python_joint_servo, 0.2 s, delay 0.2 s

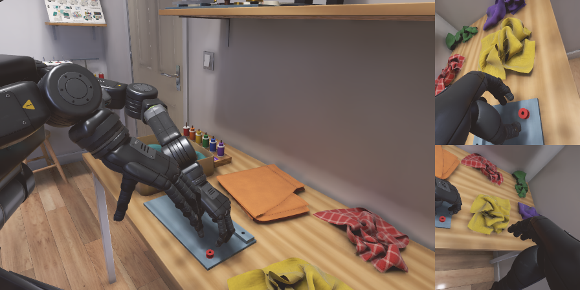R joints 119 80 -101 126 75 -73 48, 421 -328 270, 0 0 -100, 100 0 0, 96, tips 15 -12 123, 21 106 124, 4 106 125, -13 107 122, -28 104 102. L joints 83 -1 -98 69 56 -50 47, 536 -151 65, -1 0 -100, -80 59 1, 37, tips 15 -21 125, 24 -73 125, 6 -73 125, -10 -40 66, -21 -39 59. Torso joints 269. Base. Camera 456 -741 559, 14 91 -38, 99 -14 3
right.servo_j([2.074, 1.401, -1.761, 2.202, 1.304, -1.283, 0.844])
right.gripper.move(0.096)
right.move_thumb(0.015, -0.012, 0.123)
right.move_index(0.021, 0.106, 0.124)
right.move_middle(0.004, 0.106, 0.125)
right.move_ring(-0.013, 0.107, 0.122)
right.move_little(-0.028, 0.104, 0.102)
left.servo_j([1.443, -0.011, -1.713, 1.211, 0.986, -0.881, 0.816])
left.gripper.move(0.037)
left.move_thumb(0.015, -0.021, 0.125)
left.move_index(0.024, -0.073, 0.125)
left.move_middle(0.006, -0.073, 0.125)
left.move_ring(-0.010, -0.040, 0.066)
left.move_little(-0.021, -0.039, 0.059)
torso.move(0.269)
base.move(0.000, 0.000, 0.000)

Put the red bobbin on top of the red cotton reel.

right.servo_j([2.072, 1.400, -1.762, 2.203, 1.303, -1.281, 0.845])
left.servo_j([1.371, -0.041, -1.687, 1.150, 0.923, -0.860, 0.795])
left.move_thumb(0.016, -0.021, 0.125)
